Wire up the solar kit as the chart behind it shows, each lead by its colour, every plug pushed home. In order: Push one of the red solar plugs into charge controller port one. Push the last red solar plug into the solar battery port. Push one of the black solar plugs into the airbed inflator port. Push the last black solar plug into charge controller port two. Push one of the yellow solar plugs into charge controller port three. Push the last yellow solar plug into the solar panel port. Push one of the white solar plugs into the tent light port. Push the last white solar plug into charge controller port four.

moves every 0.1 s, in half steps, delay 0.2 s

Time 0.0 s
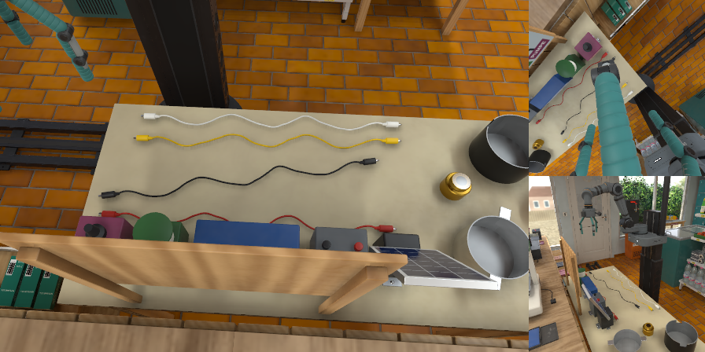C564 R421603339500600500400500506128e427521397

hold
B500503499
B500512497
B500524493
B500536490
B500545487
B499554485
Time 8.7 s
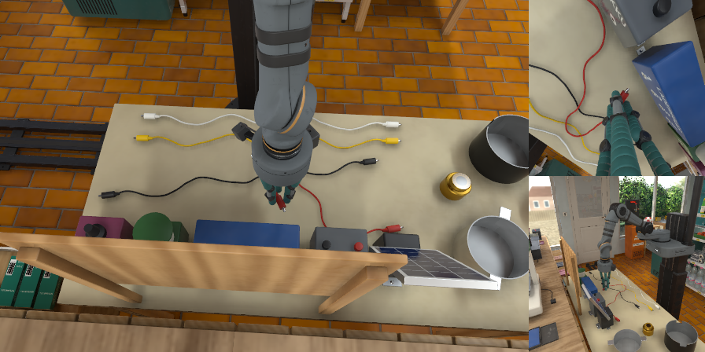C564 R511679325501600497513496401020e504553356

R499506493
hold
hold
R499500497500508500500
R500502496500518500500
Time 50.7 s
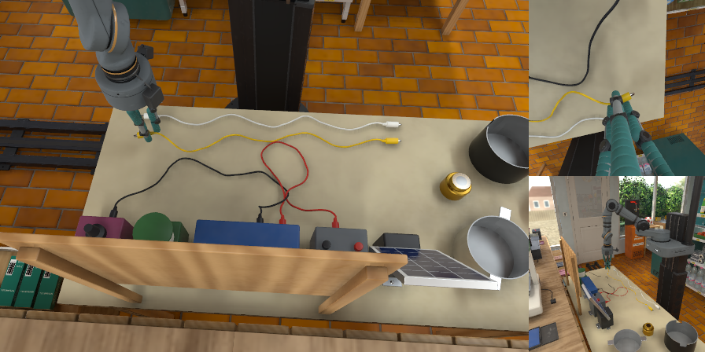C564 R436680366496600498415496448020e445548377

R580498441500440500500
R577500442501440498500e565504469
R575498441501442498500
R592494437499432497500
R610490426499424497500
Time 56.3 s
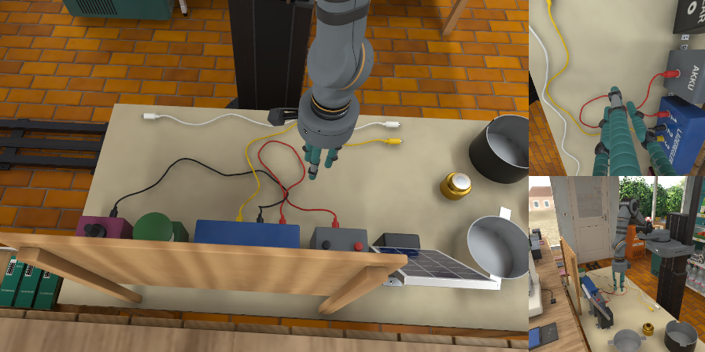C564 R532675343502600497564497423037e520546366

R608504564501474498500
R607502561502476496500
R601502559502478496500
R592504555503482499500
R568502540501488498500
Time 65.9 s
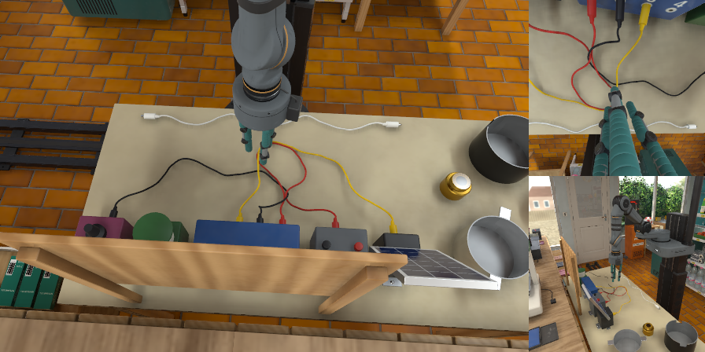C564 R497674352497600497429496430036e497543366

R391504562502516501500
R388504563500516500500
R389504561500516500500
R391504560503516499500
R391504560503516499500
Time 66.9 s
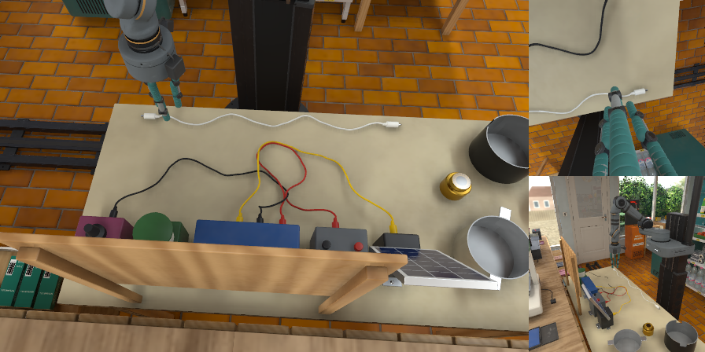C564 R442676382497600500412497452036e448544393

R479500508
hold
R500498500500500500500
hold
hold
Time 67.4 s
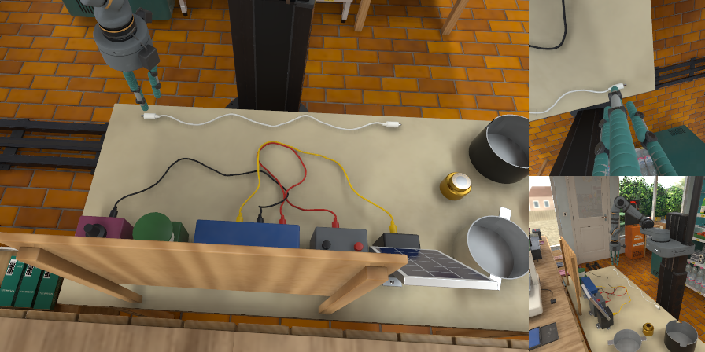C564 R431676388496600500411496455036e439544398

R501522498
R503542499
R502556501500502500500
R502560501
R502552501
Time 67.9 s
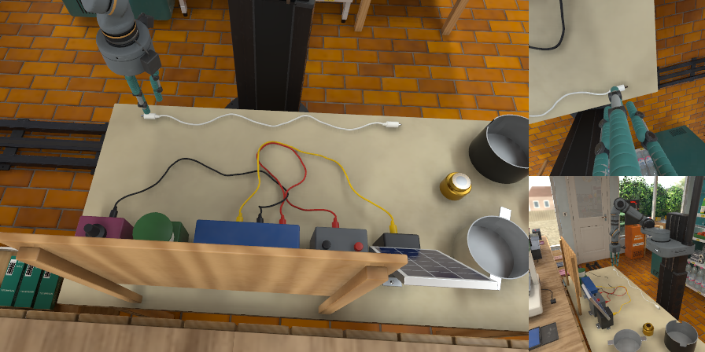C564 R432681388496600500411497455036e439549398

R500536500500500500464
R499518497
R499506497
R499500497497502501500
R500500500497504501500
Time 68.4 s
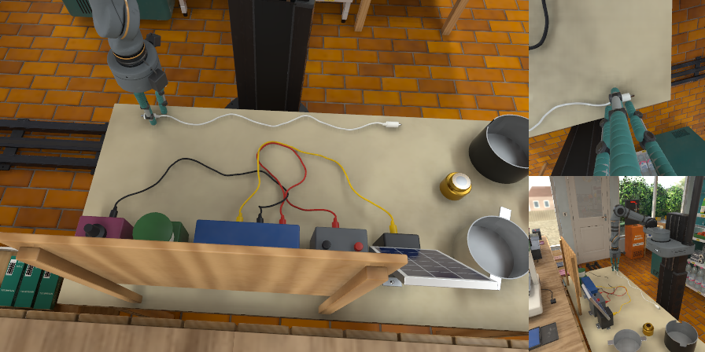C564 R432692388496600501410497456028e439560397

R501500498500512500500
R501500498500518500500
R500500496500514500500
R500500500
hold
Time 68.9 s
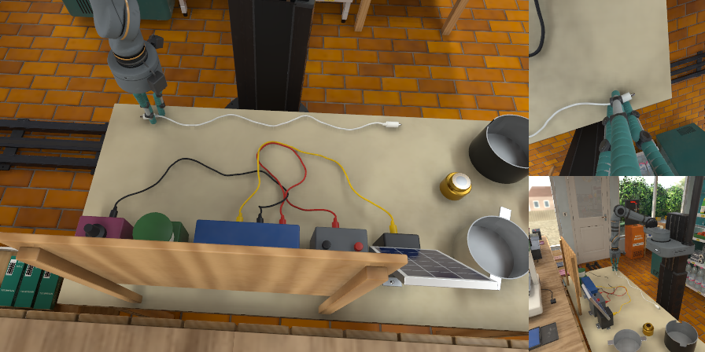C564 R432692387496600500407496463020e439561398

hold
R502484494
R503466488500496500500
R509446473500480500500
R513438460500464500500
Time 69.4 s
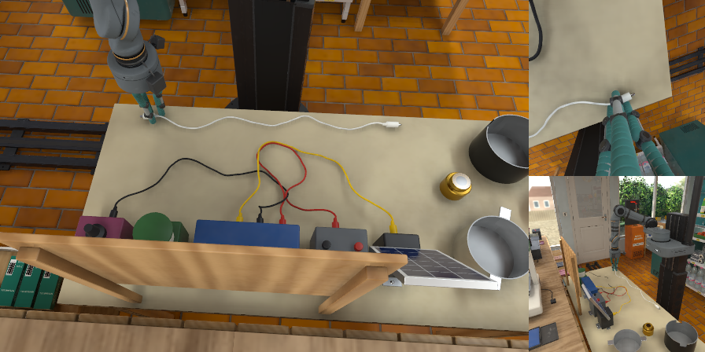C564 R432691387496600500406496466020e439559397

R520450443502456501500
R524468434502450501500
R523482436502454501500
R518492449500462500500
R514498458499468502500
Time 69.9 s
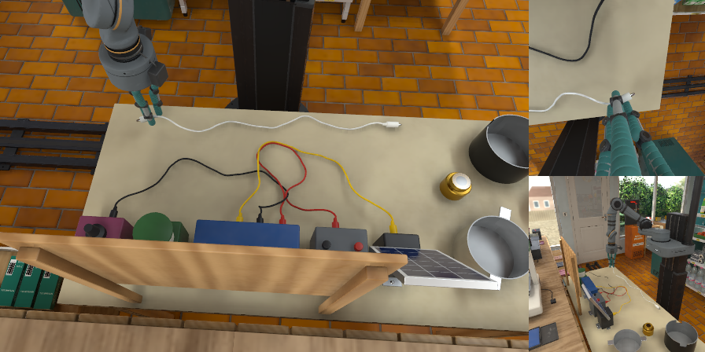C564 R436678375497600498422496438020e443546387

R511500459499470502500
R510500463500474500500
R510498467500478500500
R506496470502478501500
R506496472502478501500e513502490
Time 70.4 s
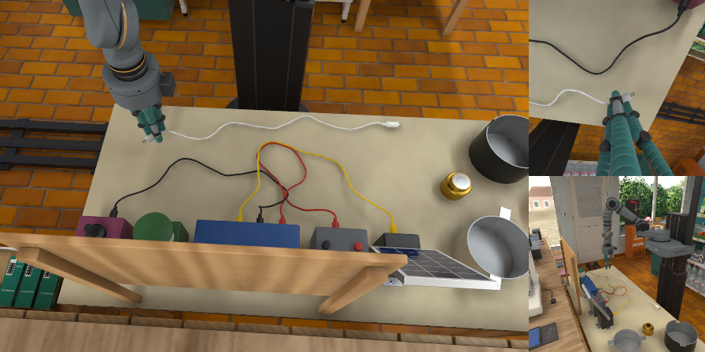C564 R440678364497600497445496417020e448546375

R506498470500480500500e513506499
R518494458499468497500e520504500
R530490435499450497500
R533500423501440498500
R531502418500440500500
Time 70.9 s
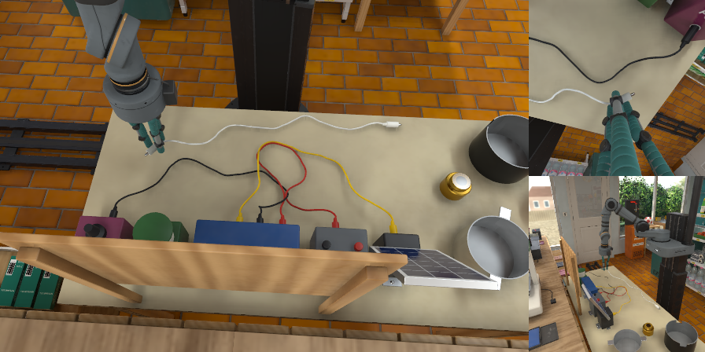C564 R442677356496600497463496407020e452547372

R527504416498442499500
R525512417498448499500
R517518429498462499500
R511522450498478499500
R503520473498490499500
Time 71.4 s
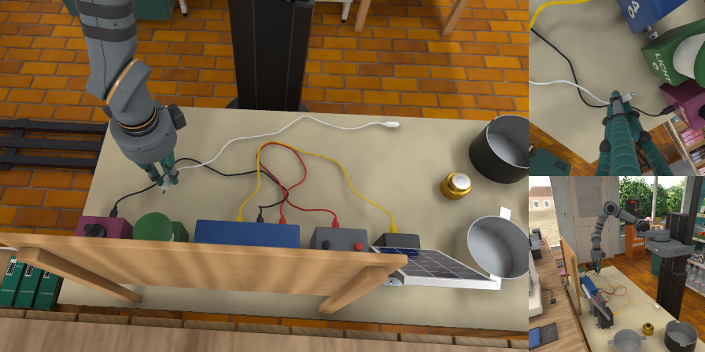C564 R450679332499600497518497402020e460556363

R498510490
hold
hold
hold
R499504487500502500500
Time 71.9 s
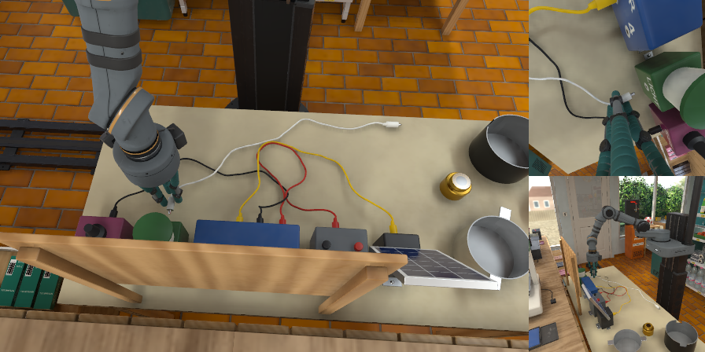C564 R451682327500600496525496403020e460559361

R500506476500504500500
R499504471
R499502471
R498500473497500501500
R498500473
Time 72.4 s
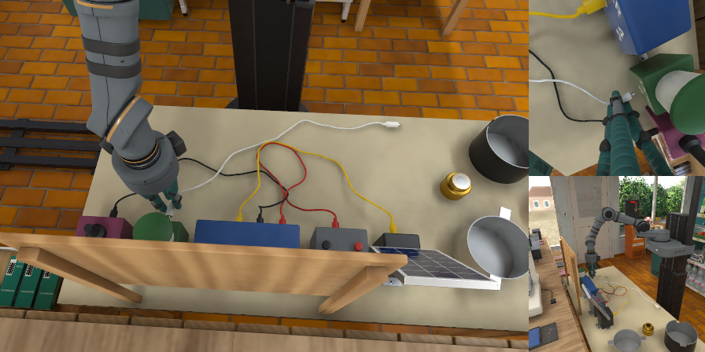C564 R451683323500600497523497403020e461562359

R498500469
R497500462
R498500464
R500500476
R498500484
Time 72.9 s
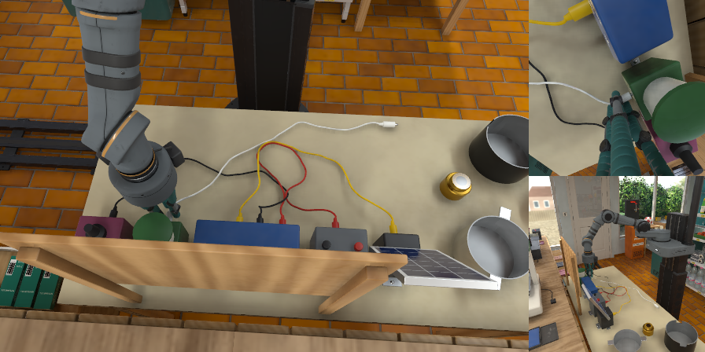C564 R450683318500600498523498403019e462566357

R500500496
R500500500
R501498503
R500498504
hold
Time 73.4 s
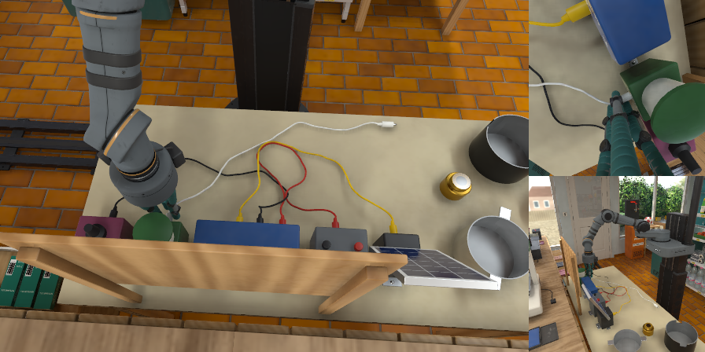C564 R450683318500600496523496403019e462564358

hold
hold
R500500500500500500500
hold
hold
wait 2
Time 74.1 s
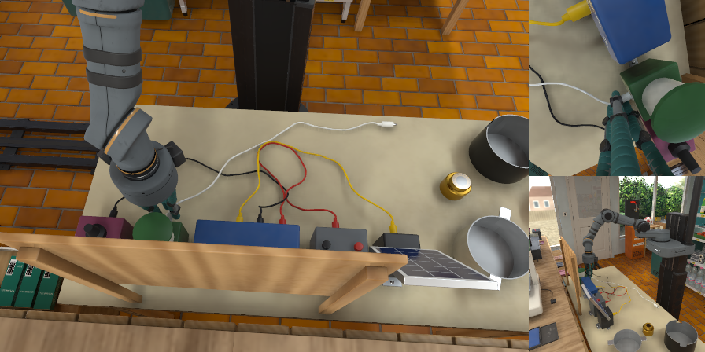C564 R450683318499600495523496403019e461564358

R499500502500500500510
R499500502500500500508
hold
hold
hold
hold
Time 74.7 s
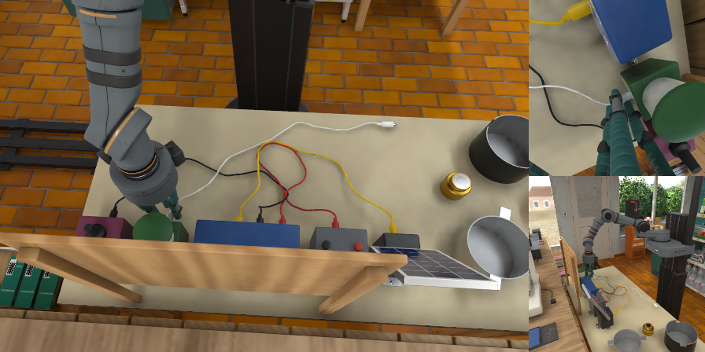C564 R450683318499600495524496403027e461564358

R499496502500490500500
R499492506500480500500
R499478508
R503466508503494499509
R531458520503496499500
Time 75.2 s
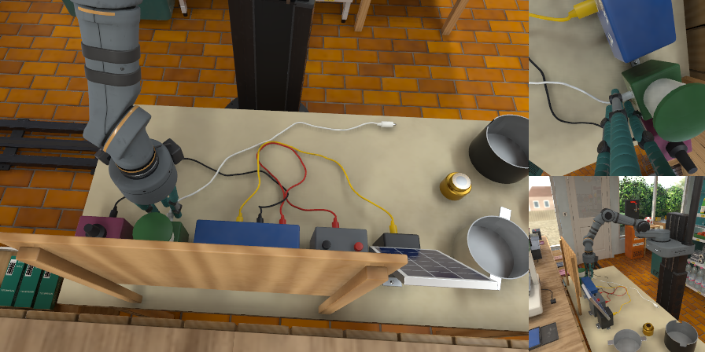C564 R450682319500600495532495405027e461562359

R562462533500492500500
R591478546500488500500
R609494556502486501500
R616502559503484499500
R616504559503482499500
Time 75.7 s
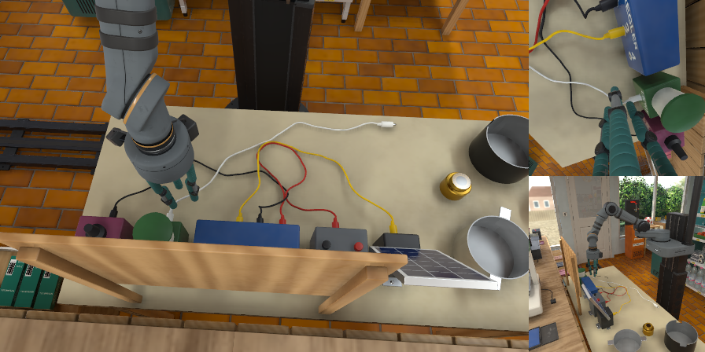C564 R462673325500600495537495407036e468552363

R615504561503480499500
R618504560503480499500
R619502558503478499500
R616504559503478497500
R616504559503478497500
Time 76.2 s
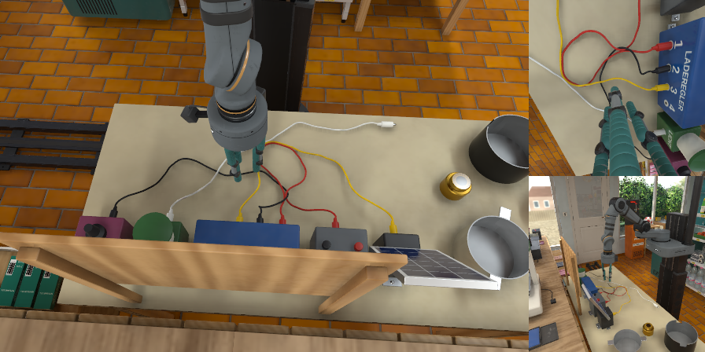C564 R494674341501600496553496415036e491545365

R614502558501478498500
R617502557501478498500
R617502557503478499500
R617502557503478499500
R618502555501480498500
